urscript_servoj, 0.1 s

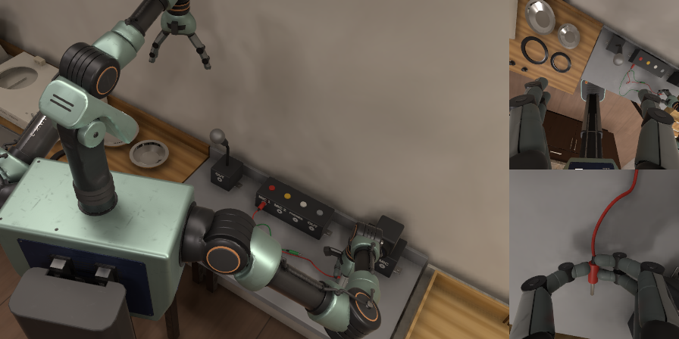R joints -14 58 85 66 -73 -3, 359 -532 26, 1 12 -99, 100 -7 1, 6, tips 0 -13 129, 12 9 130, -12 11 131. L joints 111 -21 4 8 -113 113, 623 10 534, 0 0 -100, 0 -100 0, 126, tips 0 75 145, 12 -74 147, -12 -74 147. Torso joints 870. Base. Camera -461 -329 1327, 68 7 -73, 17 -98 7
servoj([-0.2405, 1.0072, 1.4754, 1.1593, -1.2756, -0.0502]) # right
rq_move(243) # right
set_thumb([0.000, -0.013, 0.129]) # right
set_index([0.012, 0.009, 0.130]) # right
set_middle([-0.012, 0.011, 0.131]) # right
servoj([1.9356, -0.3625, 0.0625, 0.1361, -1.9749, 1.9641]) # left
rq_move(0) # left
set_thumb([0.000, 0.075, 0.145]) # left
set_index([0.012, -0.074, 0.147]) # left
set_middle([-0.012, -0.074, 0.147]) # left
set_torso([0.870])
set_base([0.000, 0.000, 0.0000])

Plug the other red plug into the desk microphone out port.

servoj([-0.2913, 1.1091, 1.5817, 1.2964, -1.2434, -0.0656]) # right
rq_move(255) # right
set_thumb([0.000, 0.003, 0.118]) # right
set_index([0.012, -0.004, 0.123]) # right
set_middle([-0.012, -0.004, 0.122]) # right
servoj([1.9346, -0.3618, 0.0640, 0.1358, -1.9754, 1.9635]) # left
set_base([0.000, 0.000, -0.0001])
